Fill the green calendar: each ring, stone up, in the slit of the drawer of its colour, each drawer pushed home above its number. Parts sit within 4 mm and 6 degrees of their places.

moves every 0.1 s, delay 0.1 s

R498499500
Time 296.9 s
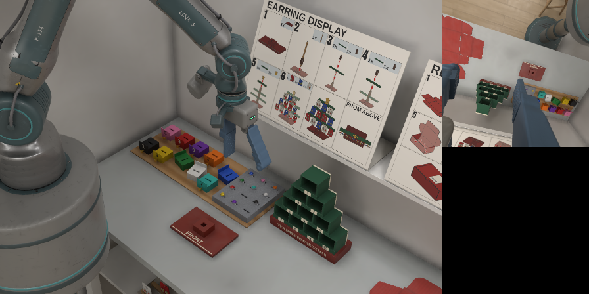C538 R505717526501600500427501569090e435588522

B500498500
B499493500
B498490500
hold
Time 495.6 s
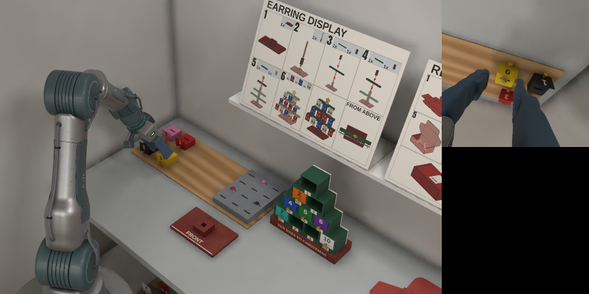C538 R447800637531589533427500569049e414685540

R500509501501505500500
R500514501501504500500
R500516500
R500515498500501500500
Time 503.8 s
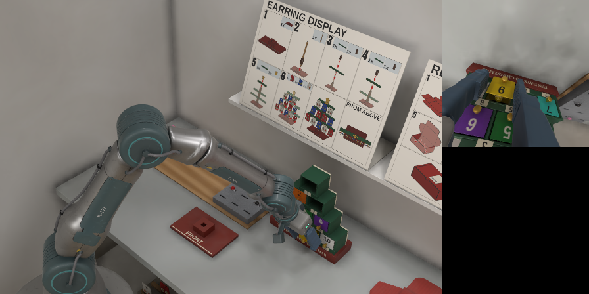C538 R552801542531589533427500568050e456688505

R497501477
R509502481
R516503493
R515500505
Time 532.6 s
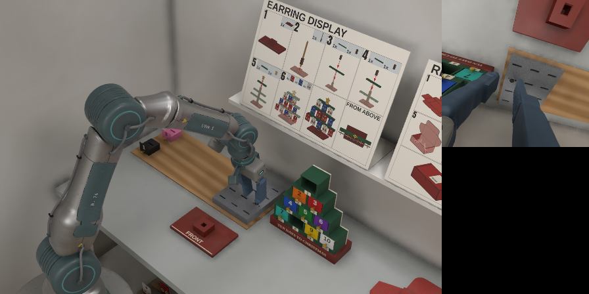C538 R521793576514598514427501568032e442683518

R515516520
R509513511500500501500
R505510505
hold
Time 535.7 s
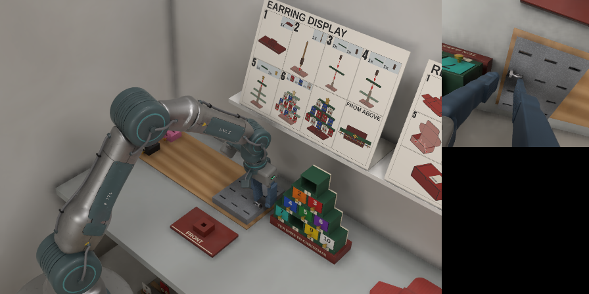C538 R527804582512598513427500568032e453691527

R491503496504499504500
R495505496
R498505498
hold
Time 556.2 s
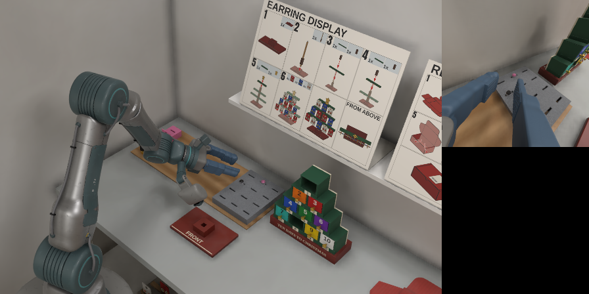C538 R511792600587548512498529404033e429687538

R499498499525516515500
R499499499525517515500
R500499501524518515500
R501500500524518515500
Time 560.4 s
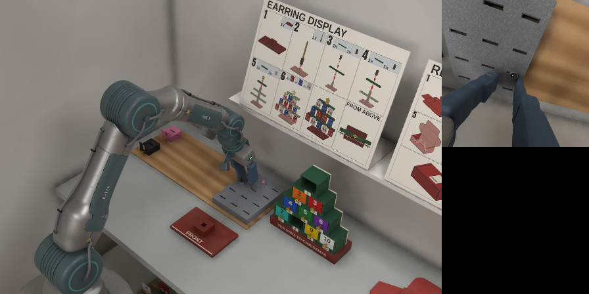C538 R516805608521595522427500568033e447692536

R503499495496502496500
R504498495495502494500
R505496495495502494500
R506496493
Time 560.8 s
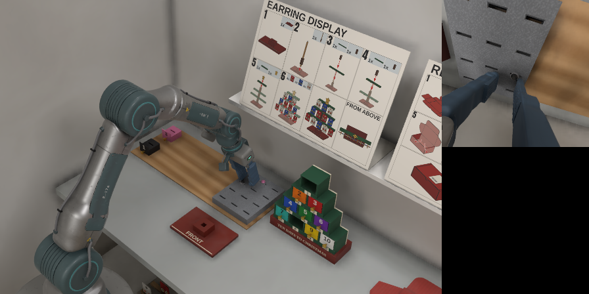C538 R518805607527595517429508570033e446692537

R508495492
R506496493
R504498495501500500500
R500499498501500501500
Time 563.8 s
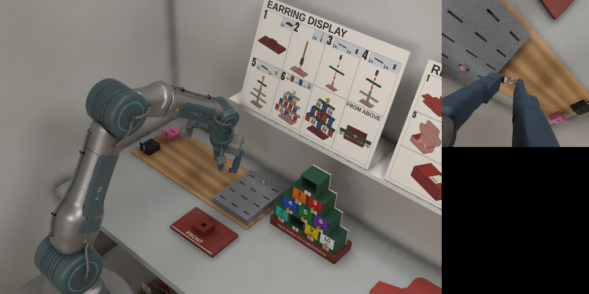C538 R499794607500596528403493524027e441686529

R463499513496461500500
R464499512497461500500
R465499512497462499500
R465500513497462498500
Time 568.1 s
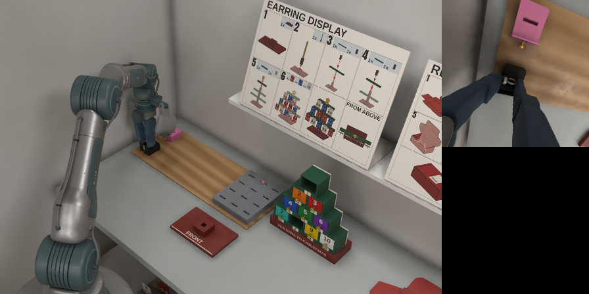C538 R440806648503600493573493432027e421705566

hold
R507499491
R515499484
R523498476
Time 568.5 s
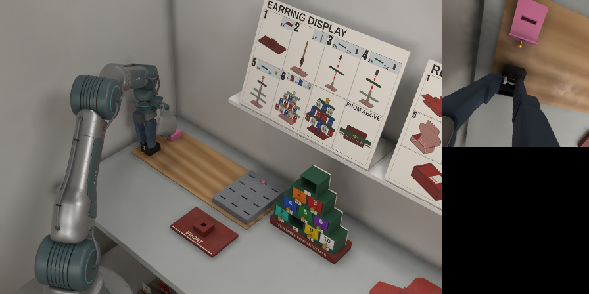C538 R442806646503600493573493432027e421704566

R527498473
R525498475
R521499479
R514499485
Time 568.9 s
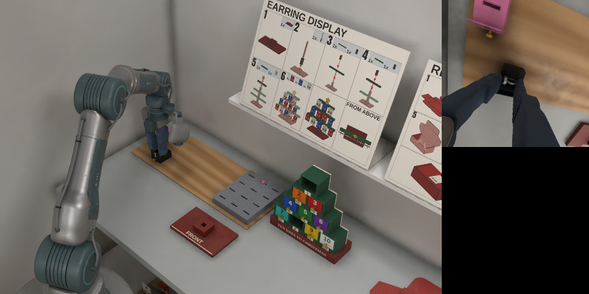C538 R452806637503600493573493432027e425700560

R509498489
R505498494
hold
hold
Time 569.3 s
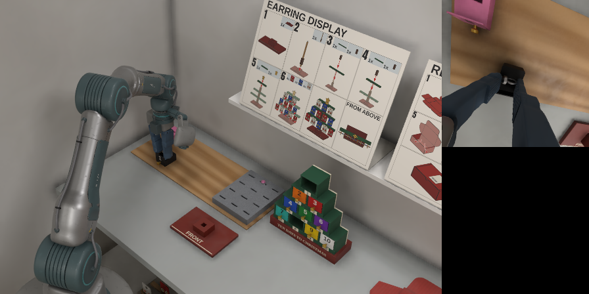C538 R455806633503600493573493432027e427698557

hold
R499499500
R498499501
hold
hold
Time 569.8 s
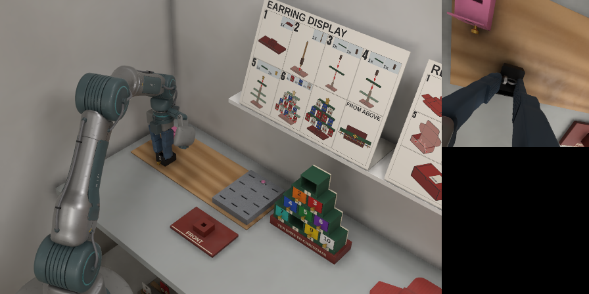C538 R455806634503600493573493432027e427699558

R500499499500500501500
hold
hold
R500498499500500500510
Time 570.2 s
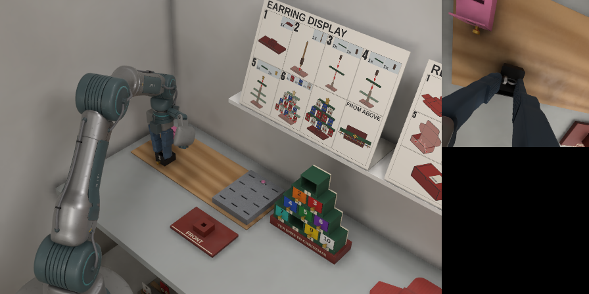C538 R455806634502600492573493432027e427699558

R500498499500500500505
hold
hold
R500498498501500500500
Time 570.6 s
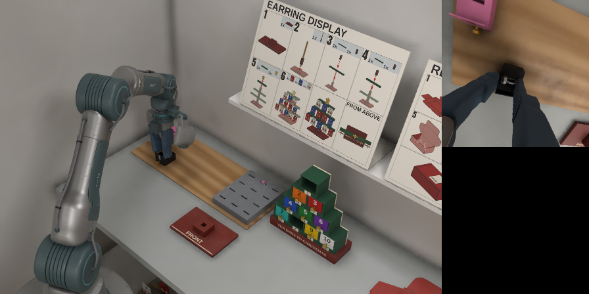C538 R455806634502600492573493432032e427699558

R501494497505500501500
R502490497508500502500
R502487500
R500488505503500501500
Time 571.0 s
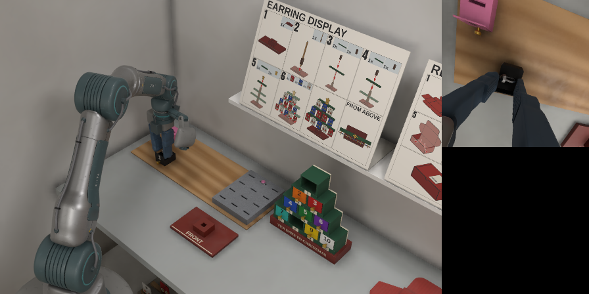C538 R455804634501600498573498431032e427696555

R495492510
R492497510500500500500
R494503505
R500506499
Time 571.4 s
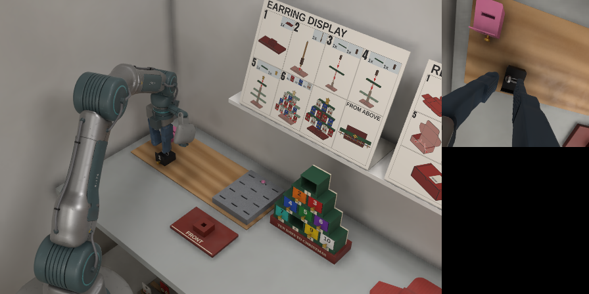C538 R454802637500600500573500431032e427696555

R503506495
R503505495
R503507495
R503507496
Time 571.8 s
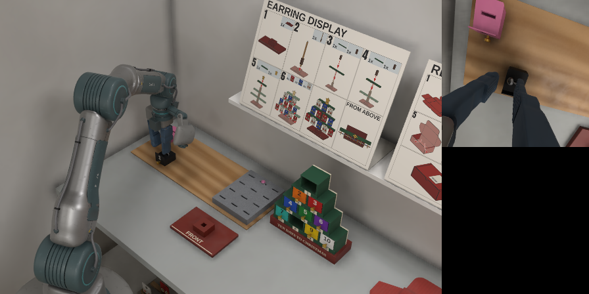C538 R454804637500600500573500432032e427697555

R501499498
R499489500
R493488505
R488494510
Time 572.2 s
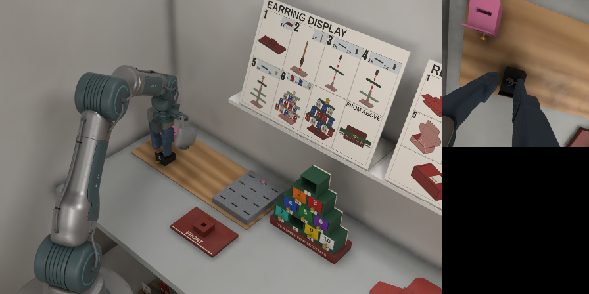C538 R454804636500600500573500432032e427697555

R491502507
R499506500
R505506494
R506506493
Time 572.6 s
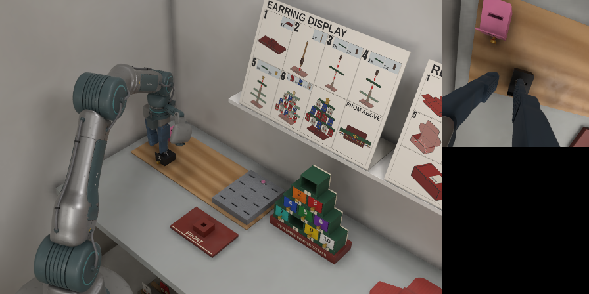C538 R452804639501600500573500432032e426698557

R505505494
hold
hold
R500497497499506501517
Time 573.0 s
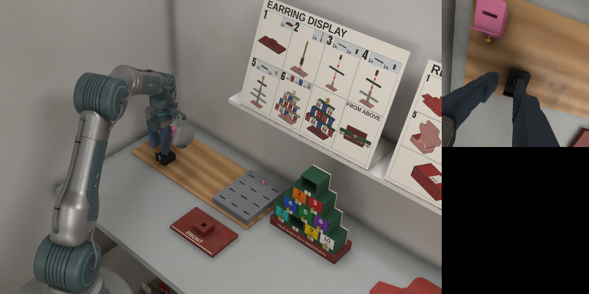C538 R453804638500600501573500432032e427697556

R499491497498514502500
R498489497498525503500
R496490497497532504500
R495493498497536505500
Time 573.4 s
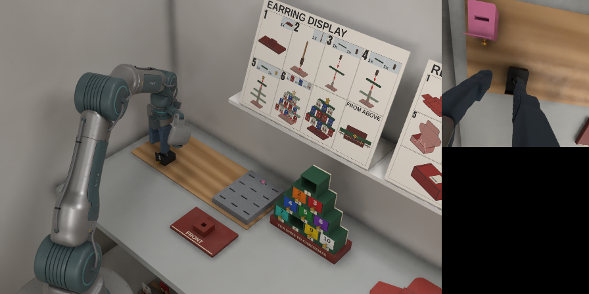C538 R453802637497600498554500416049e427697556

R495495499498537505500
R495496499499537505500
R495496499500537506500
R495497499500537506500
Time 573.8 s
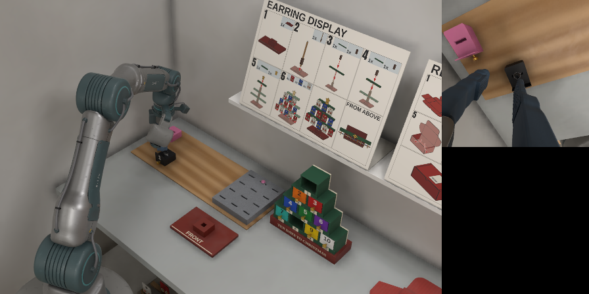C538 R451801637490600499511500401049e428697556

R496498499501536506500
R496498500502536505500
R496498500503537505500
R496498500503537505500
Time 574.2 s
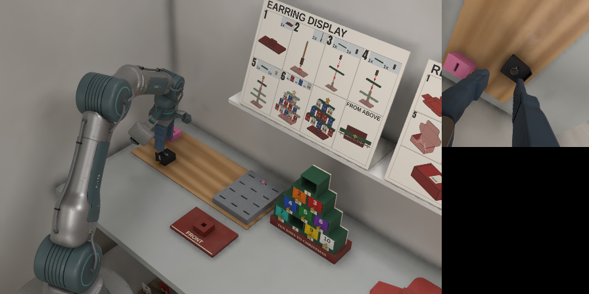C538 R449800637484598507460500408049e429695552

R497498500504537505500
R497498500504537504500
R497498500505537503500
R497498500505536502500
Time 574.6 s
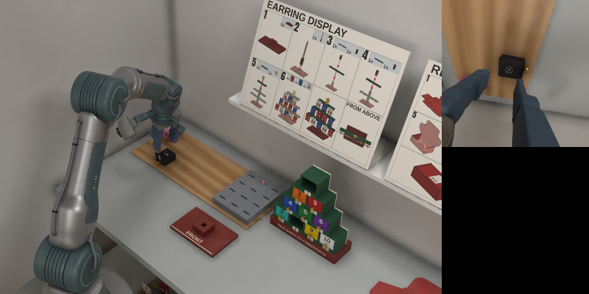C538 R447800638485597521419500441049e427691547

R498498500505536501500
R498498500505537501500
R499498499506537500500
R499498499506536500500
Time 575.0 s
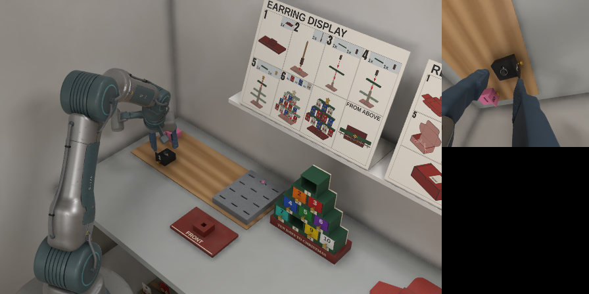C538 R446800638497595533401500489049e423687542

R499498499506534499500
R499499499505532498500
R499498498504531498500
R499498498504527498500
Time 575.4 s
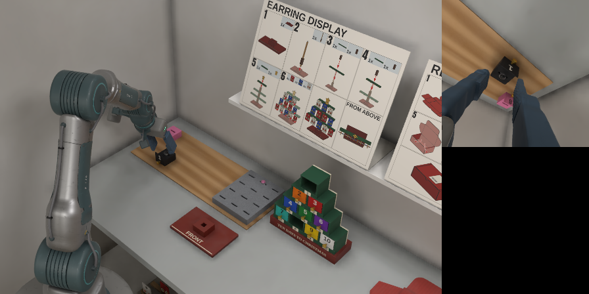C538 R446800638515592537407500537049e418685539

R500498498503523498500
R500499498502516498500
R501498498502511499500
R500498498501506499500
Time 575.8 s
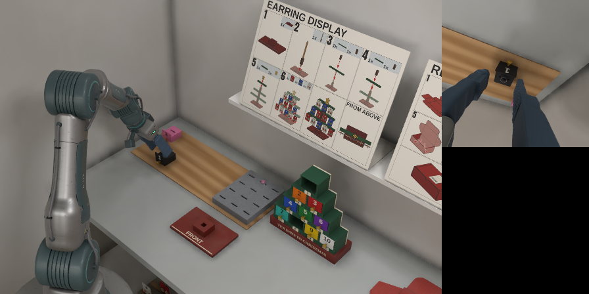C538 R446800638529590534424501564049e414685541

hold
hold
hold
R500504499501501501500
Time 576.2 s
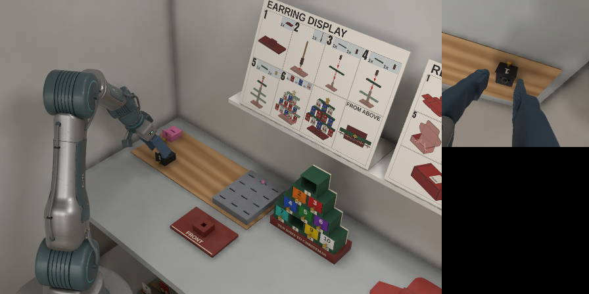C538 R446800638532589533427501568049e414686541

R500509498
R500515498
R500516499500501500500
R500516498
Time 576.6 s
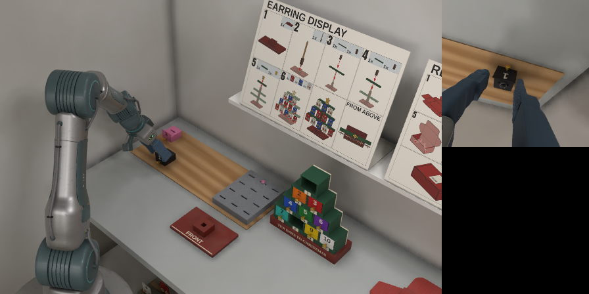C538 R446805638531589533428500570049e414687544

R500512498
R501508498
R501505498
hold
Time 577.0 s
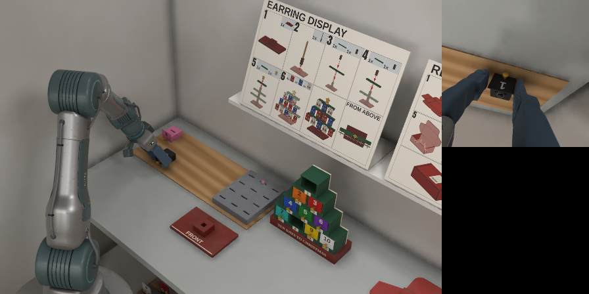C538 R446809638531589533428500570049e415688546

hold
hold
R500499499500500500491
hold
hold
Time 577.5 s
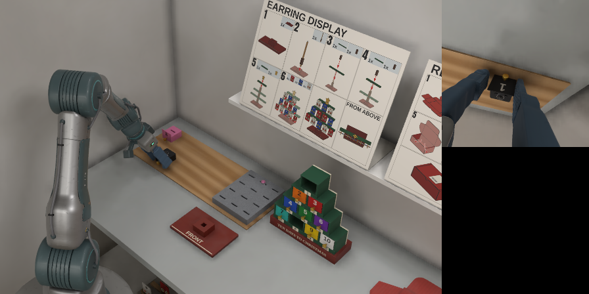C538 R446810638531589533428500570049e415689546

hold
R500491499
R500477499500500500496
R503462495
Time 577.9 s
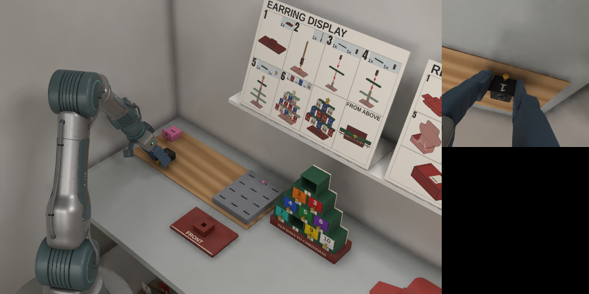C538 R446808638531589532428500570043e415688546

R509454488
R518458477
R528470466
R535481458500500500500
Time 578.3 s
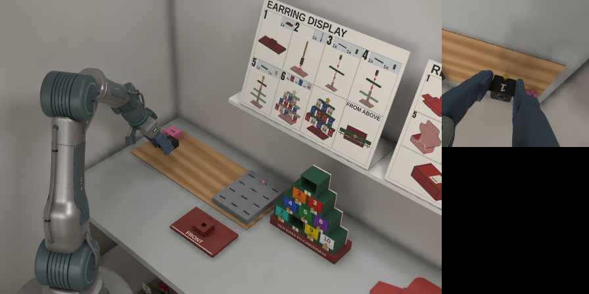C538 R451792632531589533428499570043e414683534

R538485455
R538485454
R537486454
R537486455
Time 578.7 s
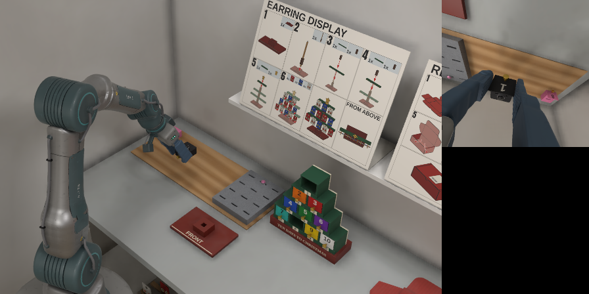C538 R468785612531589533428499569043e416677516

R538485455500500499500
R538485455
R537485455
R537486455
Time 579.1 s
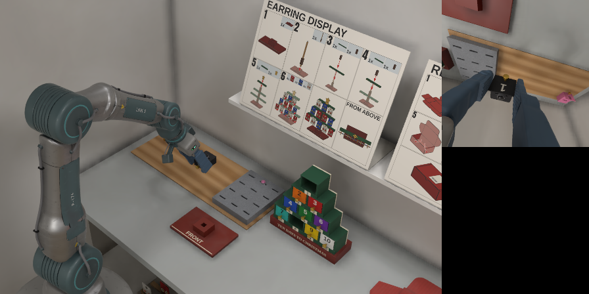C538 R482780596531589534428499569043e415675508

R538486455499500500500
R538486455
R538486455
R538485455
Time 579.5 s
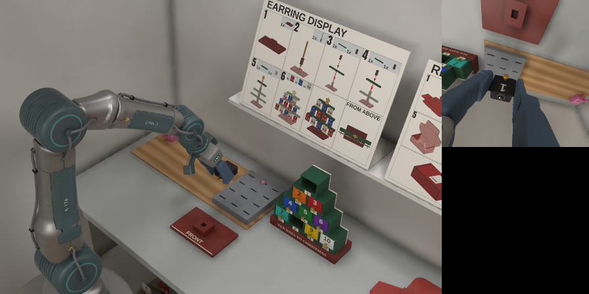C538 R497775578530589534427498569043e414675501

R538485455
R538486455
R538486455
R538486455
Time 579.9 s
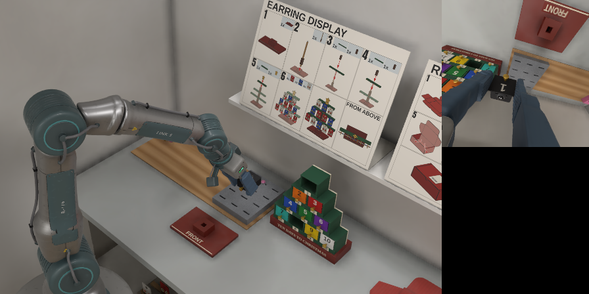C538 R515769558530589534427499569043e416675499

R537486455
R537487458
R536487462500500499500
R534489473
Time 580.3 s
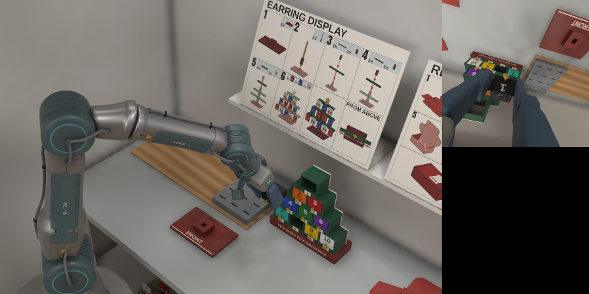C538 R529764542530589534427499569043e421675499

R531492488
R525496501
R517498507
R508498507
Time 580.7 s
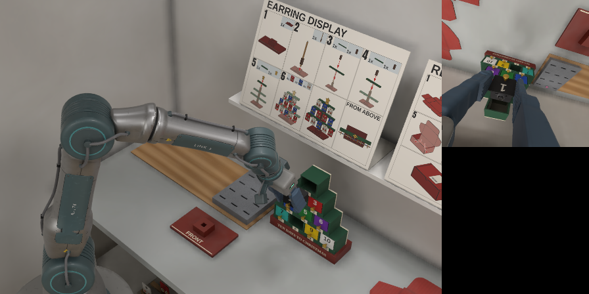C538 R541762538530589533427499569043e431677499

hold
R499498501
hold
hold
hold
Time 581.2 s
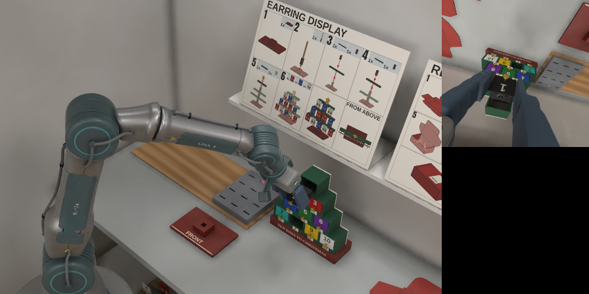C538 R542762540531589533427499569043e433678500

hold
R497499501
hold
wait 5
R501498503499500501500
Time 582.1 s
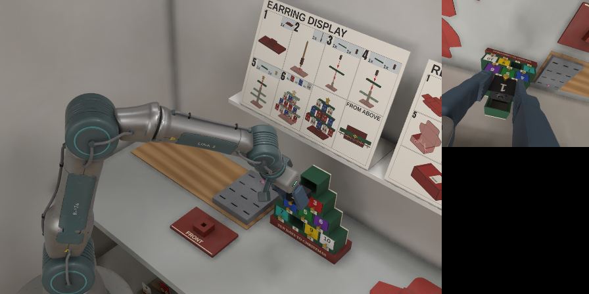C538 R542762540531589533427499569043e433678500

R504498506498501502500
R508499509
R509500511
R510499512
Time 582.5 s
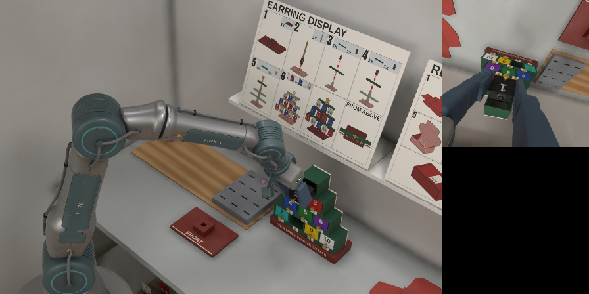C538 R545762542529590531428499569043e436679501

R511500513
R510500512
R508500510
R504500505
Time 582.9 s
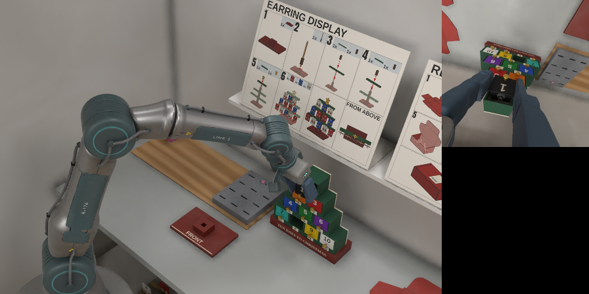C538 R549762547530590531428500570043e440680503

hold
hold
R499500500500499500510
R499500500500499500507
hold
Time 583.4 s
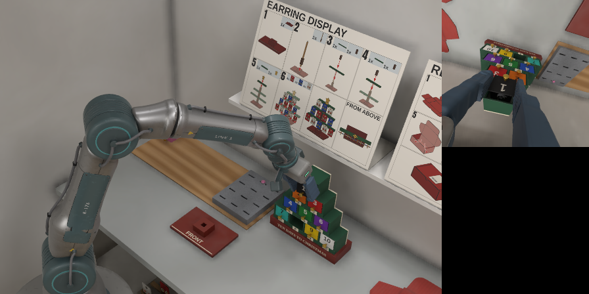C538 R550762548530590532428500569043e441681504

R499499500
R498498499
R493498495501500499500
R487498490501500498500
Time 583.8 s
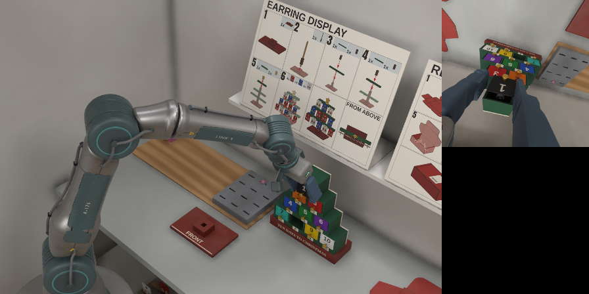C538 R550763548529590532427499569050e442681504

R483499483501500498500
R485500479
R497502478
R510503482
